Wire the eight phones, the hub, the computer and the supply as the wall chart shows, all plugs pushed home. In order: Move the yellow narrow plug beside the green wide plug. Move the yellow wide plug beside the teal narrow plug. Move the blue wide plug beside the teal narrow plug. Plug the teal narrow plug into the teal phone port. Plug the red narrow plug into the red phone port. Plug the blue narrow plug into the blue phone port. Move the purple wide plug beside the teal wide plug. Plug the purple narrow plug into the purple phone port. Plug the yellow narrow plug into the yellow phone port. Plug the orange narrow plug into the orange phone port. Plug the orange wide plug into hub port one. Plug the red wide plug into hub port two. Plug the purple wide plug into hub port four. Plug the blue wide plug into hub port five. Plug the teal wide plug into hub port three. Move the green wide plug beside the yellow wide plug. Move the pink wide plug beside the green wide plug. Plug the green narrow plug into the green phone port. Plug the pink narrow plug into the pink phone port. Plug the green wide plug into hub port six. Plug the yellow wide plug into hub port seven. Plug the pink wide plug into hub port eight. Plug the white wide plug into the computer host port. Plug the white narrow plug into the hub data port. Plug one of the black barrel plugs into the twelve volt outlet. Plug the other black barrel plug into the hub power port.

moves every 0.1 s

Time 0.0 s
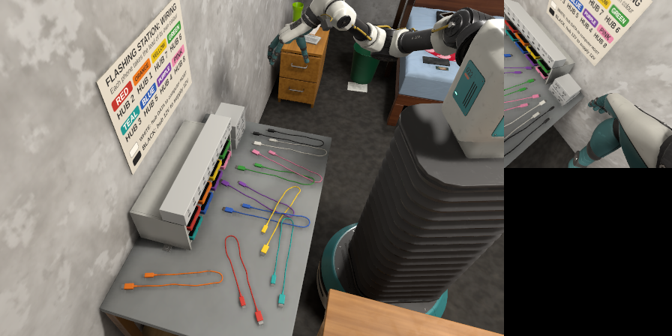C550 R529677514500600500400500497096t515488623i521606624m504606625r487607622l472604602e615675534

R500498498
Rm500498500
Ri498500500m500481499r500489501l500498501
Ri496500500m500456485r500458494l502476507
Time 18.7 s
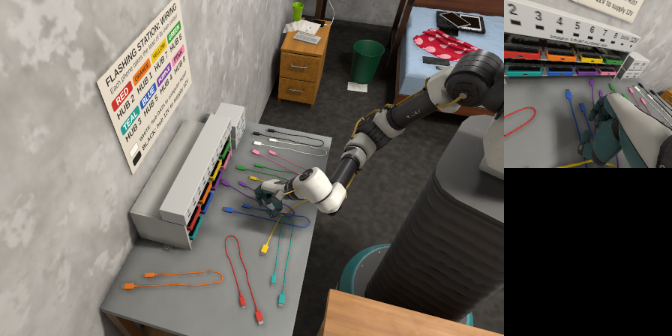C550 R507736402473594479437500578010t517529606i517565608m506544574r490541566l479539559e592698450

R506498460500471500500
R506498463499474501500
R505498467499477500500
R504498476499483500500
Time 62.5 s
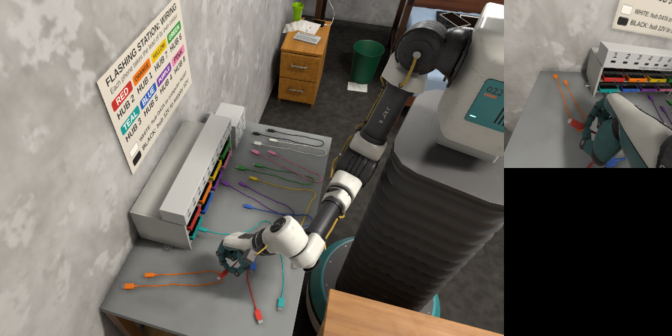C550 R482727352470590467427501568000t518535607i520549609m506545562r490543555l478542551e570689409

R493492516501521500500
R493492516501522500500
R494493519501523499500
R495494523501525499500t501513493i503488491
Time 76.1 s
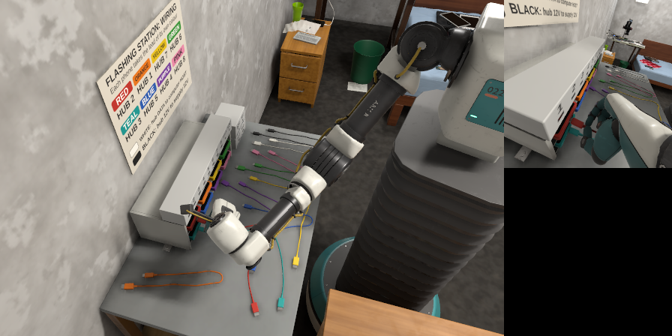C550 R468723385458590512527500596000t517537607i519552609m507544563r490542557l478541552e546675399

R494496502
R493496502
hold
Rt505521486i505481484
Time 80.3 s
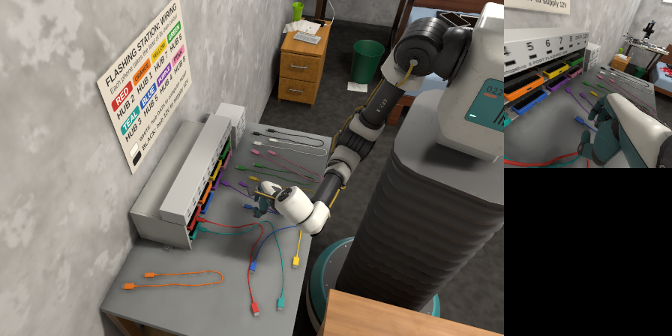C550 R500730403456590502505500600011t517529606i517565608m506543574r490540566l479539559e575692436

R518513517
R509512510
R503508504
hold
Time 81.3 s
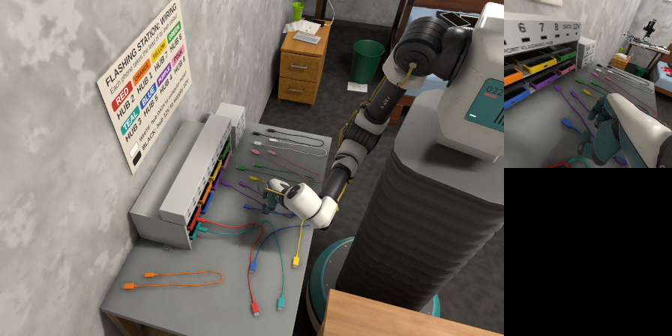C550 R507736410456590502505500600011t517529606i517565608m506543574r490540566l479539559e580692442

hold
hold
hold
R495504500500499500500
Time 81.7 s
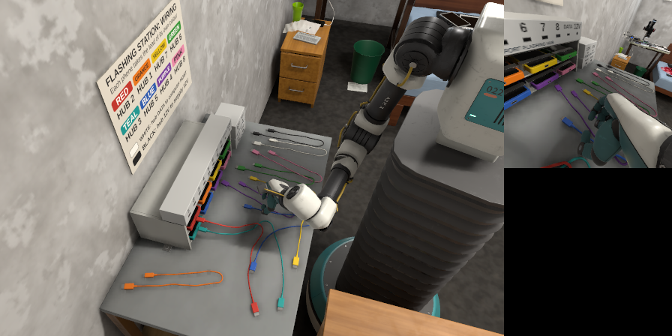C550 R506736410456590502504500600011t517529606i517565608m506543574r490540566l479539559e580692441

R488510500
R485515501
R486516501500500499500
R491514500
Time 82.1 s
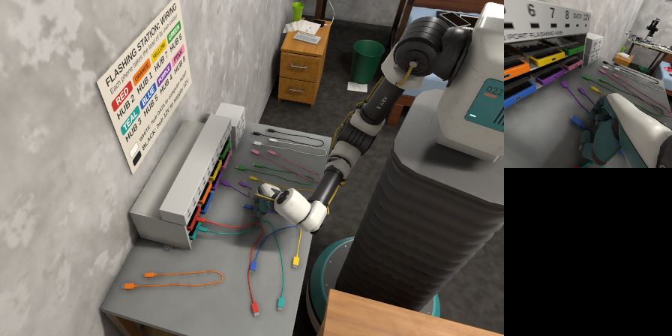C550 R500743410457590502504500600011t517529606i517565608m506543574r490540566l479539559e576692440

R497510499
R501505499
R501501500
hold
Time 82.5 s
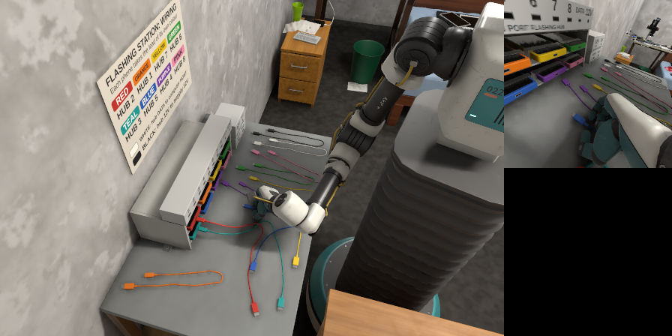C550 R499745410456590501504500600011t518529606i518565608m506543574r490540566l479539559e575692439

hold
Rt500504500i501495500
hold
Rt500504500
Ri500495500
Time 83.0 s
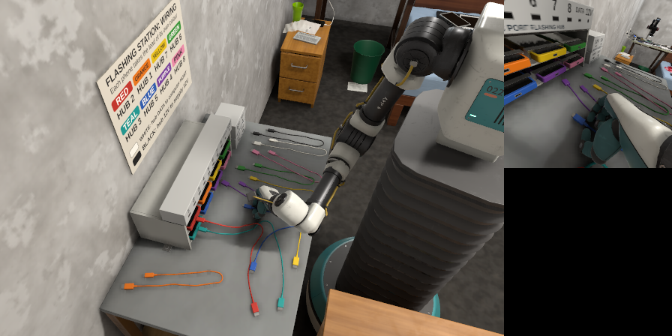C550 R499745410456590501504500600006t518532606i518562608m506543574r490540566l479539559e575692439

Rt499502500
Rt499498500i500495500
Rt500497500i501495500
Ri501495500
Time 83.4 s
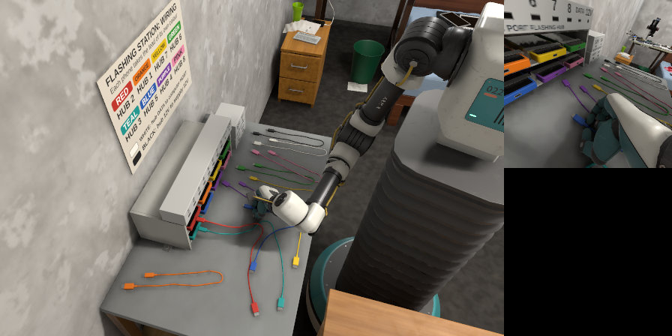C550 R499745410456590502504500600003t517533606i518557608m506543574r490540566l479539559e575692439

Ri500495500
Ri500495500
Ri501495499
Ri501495499
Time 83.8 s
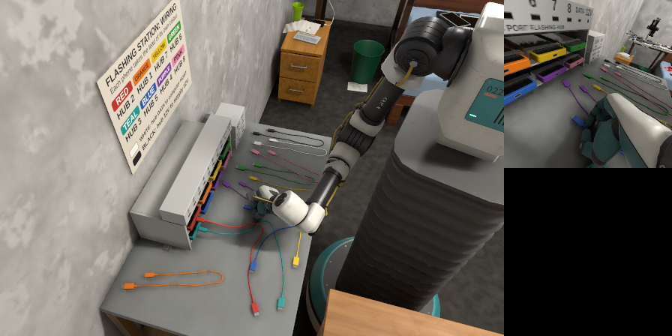C550 R499745410456590502504500600002t518531606i519552608m506543574r490540566l479539559e575692439

Rt500503499i500497498
Rt501511496i502492494m500500498r500501498l500500498
Rt501518491i503486489m500500497r500500497l501500497
Rt502520489i504484487m500500497r500500497
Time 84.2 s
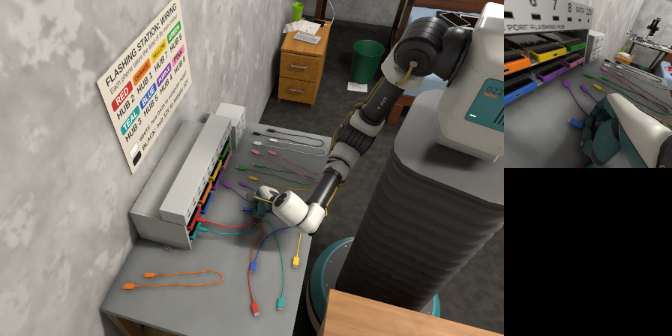C550 R499745410456590501504500600000t518534606i520549607m506543573r490540565l478539558e575692439

Rt502520488i504483486m500500497r500500497l501501497
Ri504482486m500500497r500500497
Rm500500497r500500497l500500498
Rt502520488i504481485m500500497r500500497l500500498
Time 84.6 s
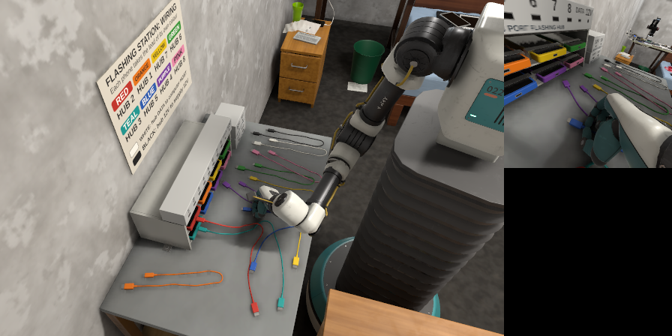C550 R499744410456590501504500600000t518535607i520549608m507543568r490540560l479540555e575692439

hold
Rt502521487m500500497r500501498l500501498
hold
hold
R500496500i505481484m500501498r499501499l500501499
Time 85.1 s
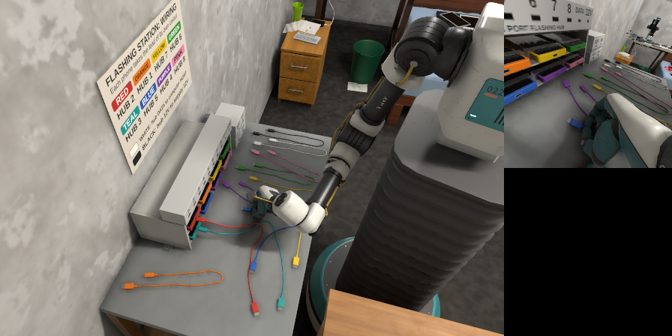C550 R499744410456590501504500600000t518535607i520549608m507544565r491541558l479541552e575692439

R500491500
R499482498501501500500
R497477497501503499500t503522486m500501499r500501499
R488481493500507498500
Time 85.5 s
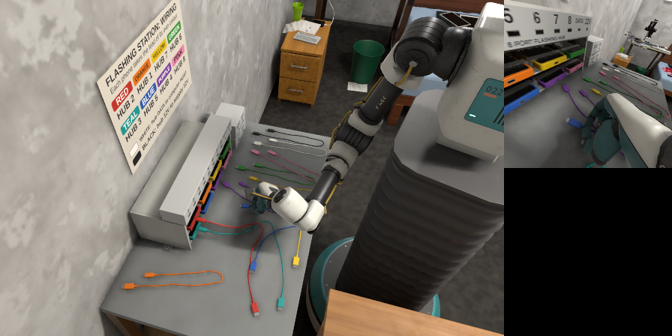C550 R499739410457590503506500600000t518536607i519549608m507545563r490542557l478541551e573691440

R480490490500510497500
R476495490500511497500
R476497491500511496500
R477497492500510497500
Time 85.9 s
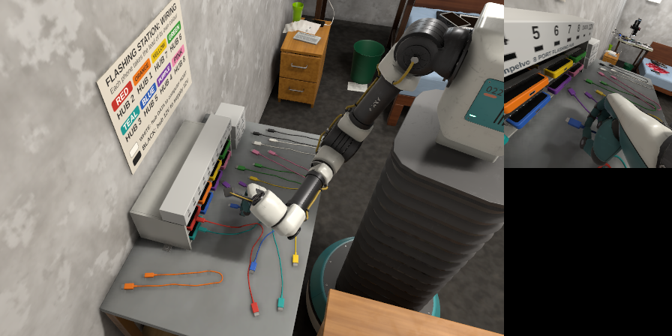C550 R489736406462592508521500598000t518535607i519549608m507545562r490542556l478541551e562688430

R477496493499509497500
R481497496499506498500
R486497500500503499500
R493498502500501500500
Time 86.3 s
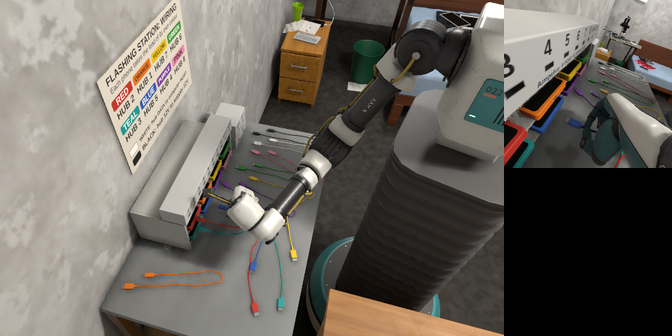C550 R481736405466594511530499595000t518535607i519549608m507545562r490542556l478541551e553685423

hold
R501498500
hold
hold
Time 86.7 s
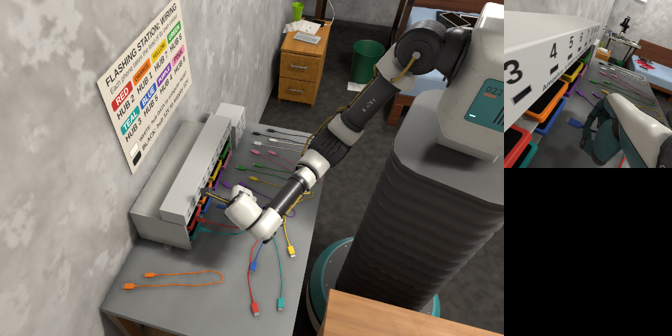C550 R480736405466593511530499595000t518535607i519549608m507545562r490542556l478541551e553684423

hold
hold
hold
hold
R497499502500498501500
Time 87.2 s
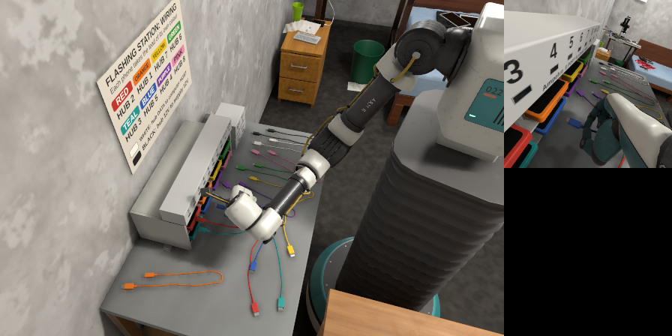C550 R480736405466593511530500595000t518535607i519549608m507545562r490542556l478541551e553684423

R493499504499497502500
R491498505499497502500
R492498504
R494499503500499501500
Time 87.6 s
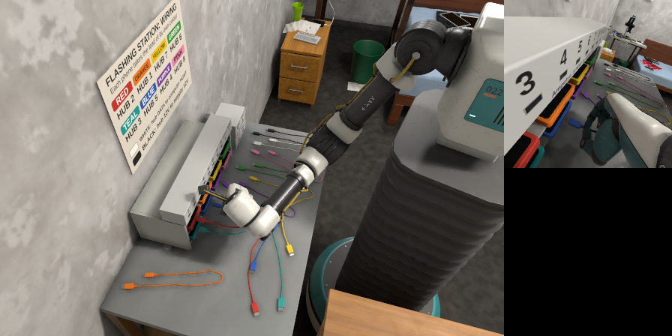C550 R477736407464593509527501596000t518535607i519549608m507545562r490542556l478541551e552684424

R495498502
R495498502
R494498502
R493497502
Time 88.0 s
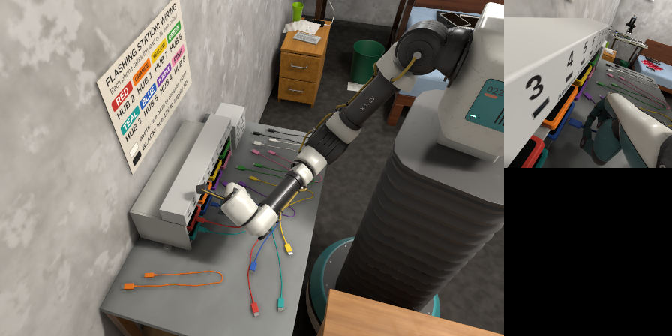C550 R476736407464593509526501597000t517536607i519549608m507545562r490542556l478541551e551683424

R492497502
R492497502
hold
hold
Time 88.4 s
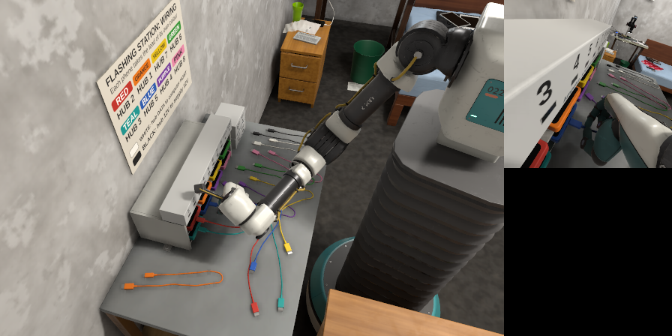C550 R474736408464593509526501597000t517536607i519549608m507545562r490542556l478541551e550683424

hold
hold
R498497500t503519487i504484486m500499501
R499497500t502510495i501496494m500498504r500498502l500499501
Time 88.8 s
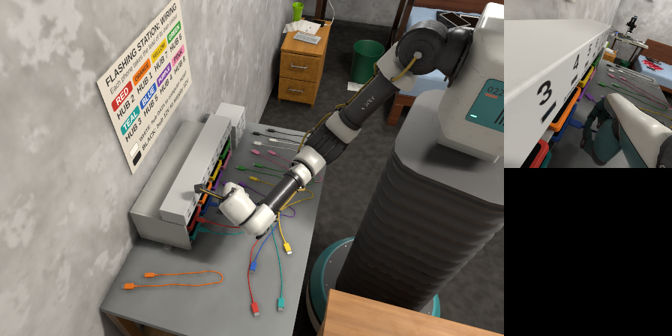C550 R474736408463593509526501597000t517536607i519549608m507545563r490542556l478541551e550683424

R500498500t501499499i499511499m500500506r500498507l501498506
R502498500500500500500t501493500i498516500m500499506r500499509l500498505
R504498500t501491501i498515501r500500506l500499503
R506497499i499507500m500500502r500500502l500500502
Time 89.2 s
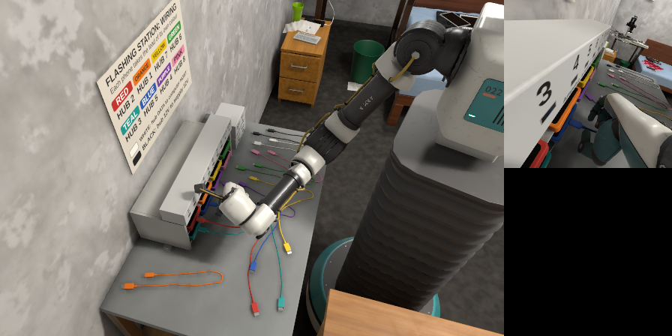C550 R474736408463593509526501597008t518530607i518564608m507543570r490540565l478539556e550683425

R507495498t500498500i500501500m499500505r500500501
R507491498r500500501l501500502
R511486497500497500500m500500503
R516483496500493500500l500500502
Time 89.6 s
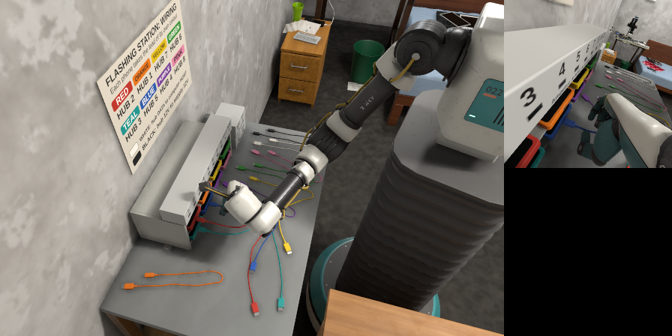C550 R478732407463593507523501597011t518528607i518565608m506543574r490540566l479539559e552684427

R523483496500490500500l500500501
R527485496501487501500
R530489496501486502500
R532492496501486503500
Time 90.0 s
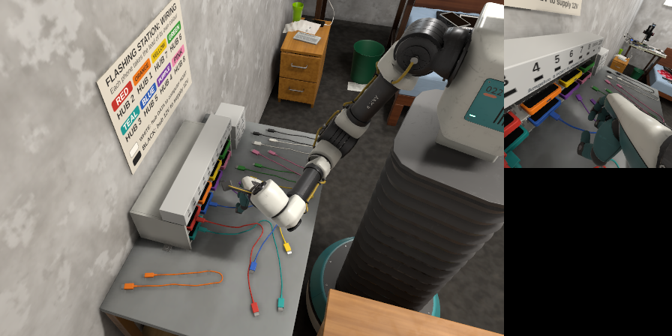C550 R489727405461592501504501600011t518528607i518565608m506543574r490540566l479539559e561688434

R532493496500486503500
R531493496500485502500
R529493496500486502500
R527494496500488502500
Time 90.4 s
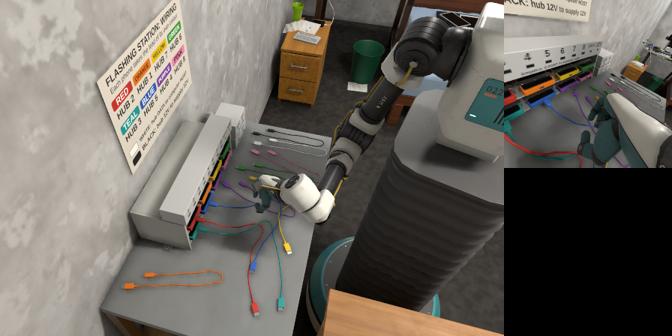C550 R502724403458591493484501599011t518528607i518565608m506543574r490540566l479539559e575691441

R521495497500491502500
R514496498500494502500
R507498499500497501500
hold
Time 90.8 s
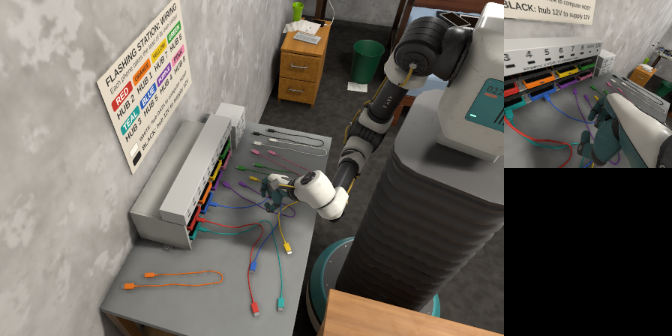C550 R507723402457590489476500597011t518528607i518565608m506543574r490540566l479539559e584692443

hold
R500499499
B498507500
B494519500
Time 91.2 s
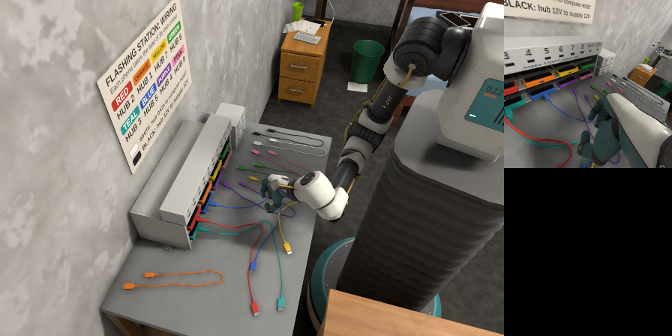C550 R507724402458590489476500597011t518528607i518565608m506543574r490540566l479539559e585692443

B491531501
B490537501
B490537501
B491532501
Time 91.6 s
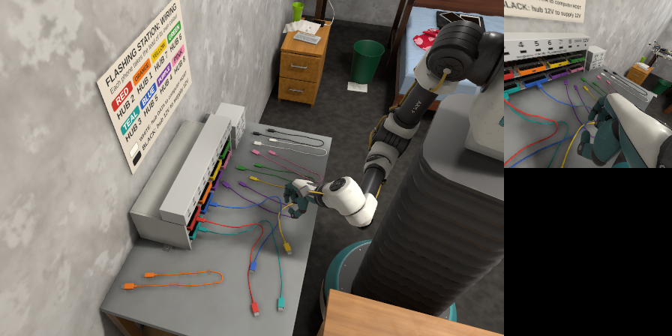C550 R526723396457590489476500597011t518528607i518565608m506543574r490540566l479539559e600692438

B494521500
hold
hold
hold
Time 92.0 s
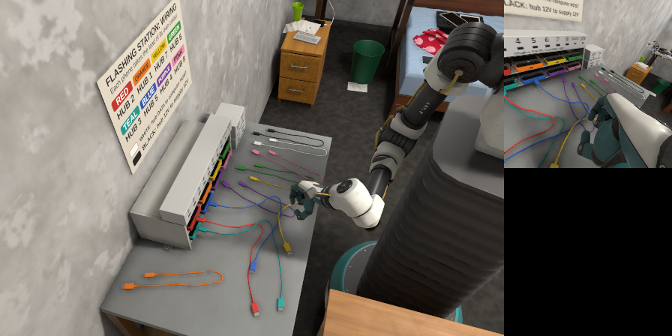C550 R527724396457590489476500597011t518528607i518565608m506543574r490540566l479539559e604692438

hold
hold
hold
hold
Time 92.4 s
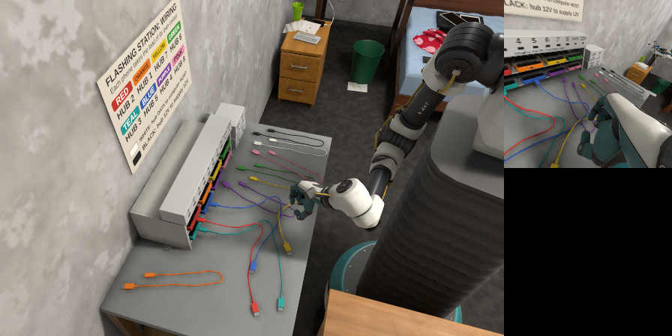C550 R528723396457590489476500597011t518528607i518565608m506543574r490540566l479539559e605692437

hold
hold
R494501504500502500500
R487503509500505500500
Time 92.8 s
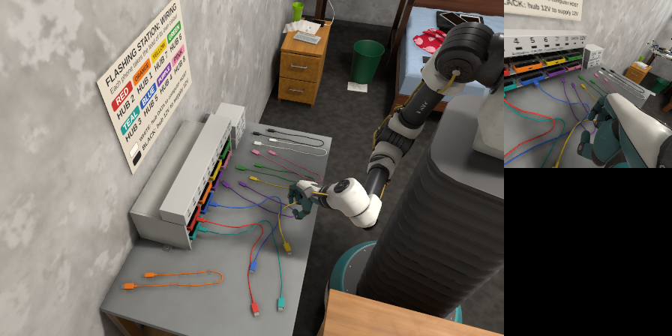C550 R526724398457590490478500598011t518528607i518565608m506543574r490540566l479539559e603692438

R477505516500509500500
R470507521500512500500
R465508524500514500500
R464509525501515500500
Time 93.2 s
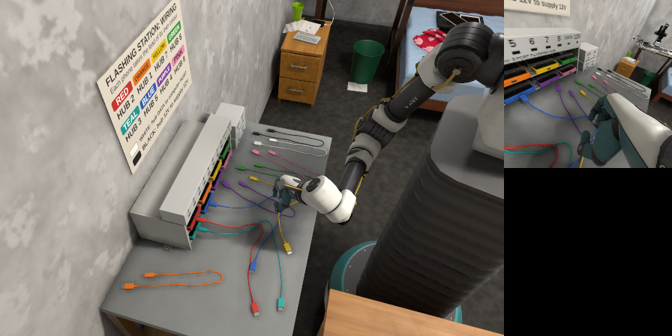C550 R513728407456590498496501600011t518528607i518565608m506543574r490540566l479539559e589688442

R464509526501515500500
R465508525500514500500
R465508525500514500500
R465508525500514500500
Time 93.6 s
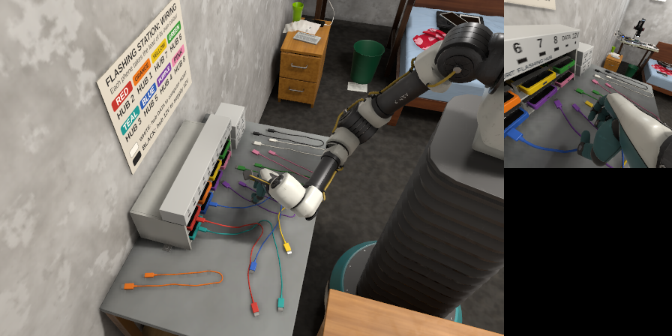C550 R499732417456590506514500599011t518528607i518565608m506543574r490540566l479539559e575682443

R468507523500512500500
R474505519500510500500
R481503513500508500500
R487501508500505500500
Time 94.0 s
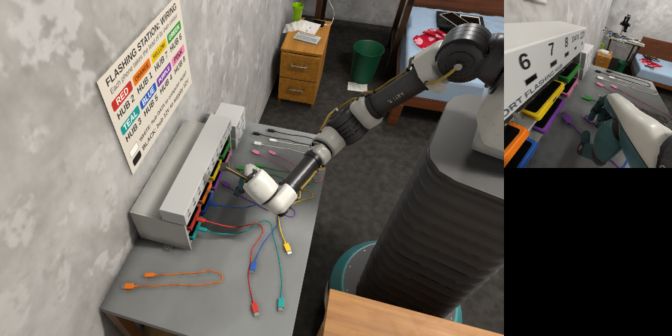C550 R487735427458590513531500595011t518528607i518565608m506543574r490540566l479539559e566678438

R495500504
R499499501500501500500
hold
hold
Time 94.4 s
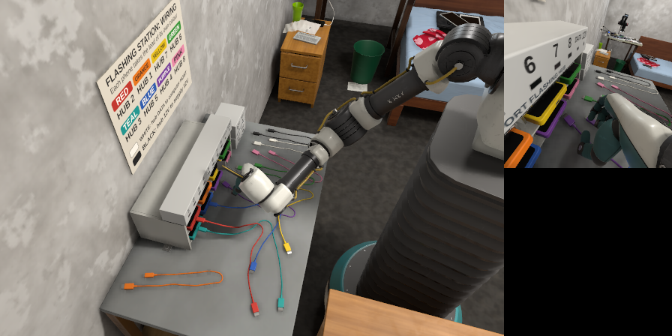C550 R486735427459590514532500595011t518528607i518565608m506543574r490540566l479539559e565677436

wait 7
R502498500
hold
hold
hold
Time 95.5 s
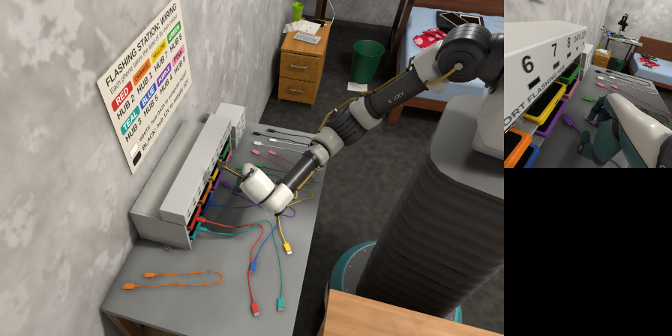C550 R486735427459590514532500595011t518528607i518565608m506543574r490540566l479539559e565677437

R495504503
R490511505501500500500
R488516505
R489516505
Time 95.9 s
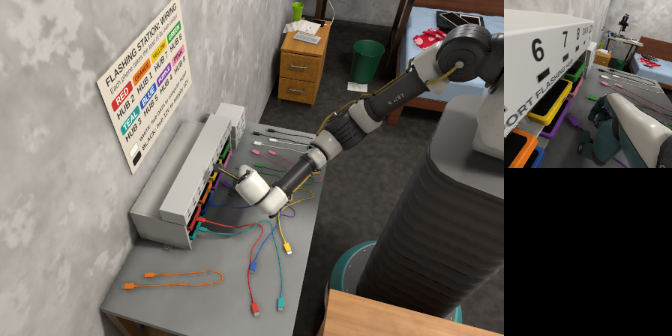C550 R482740429459590514532499595011t518528607i518565608m506543574r490540566l479539559e564678432

R493513503500499501500
R498510501
R501505500
R501502500
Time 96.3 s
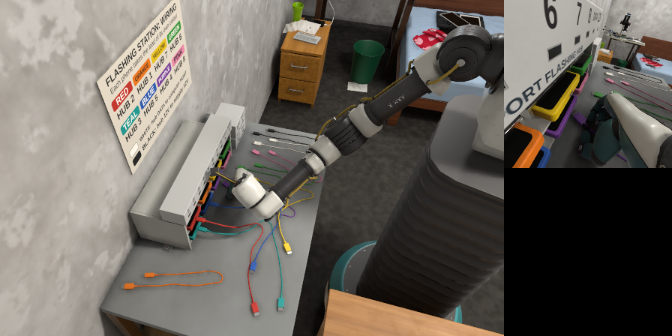C550 R480744430458590514531499595011t518528607i518565608m506543574r490540566l479539559e563677427

hold
hold
Rt500505500i501495500
hold
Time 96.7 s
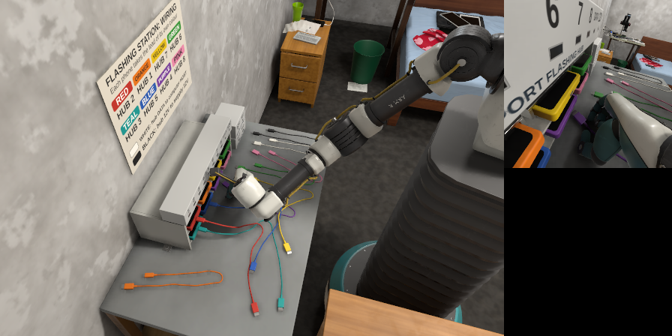C550 R480744430459590514531499595007t518531607i518562608m506543574r490540566l479539559e563677427

Ri501495500
Ri500495500
Rt500502500i500495500
Rt500502500i500495500
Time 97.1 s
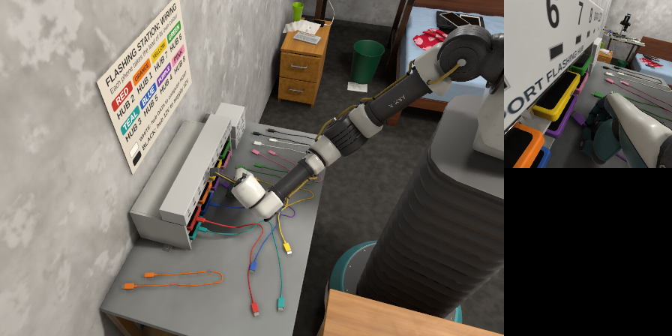C550 R480744430459590514531499595001t518534607i519557608m506543574r490540566l479539559e563677427

Rt500503500i501495500
Rt500503500i501495500
Rt500503500i501495499
Rt500504499i500500499
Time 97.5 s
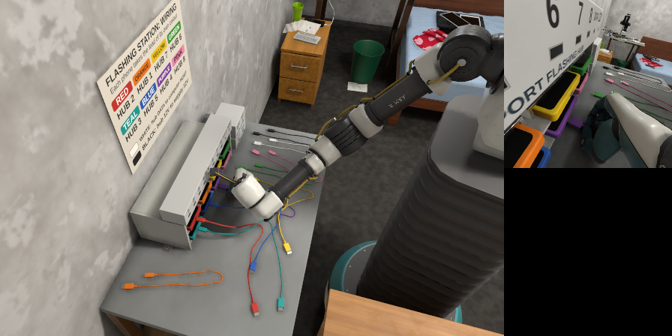C550 R480744430459590514531499595000t518537607i520552608m506543574r490540566l479539559e563677427

Rt500500499i500499499
Rt500508495i501492495m500500498r500500499l500500499
Rt502515491i503485490m500500497r500500497l501500497
Rt503520486i504481485m500500497
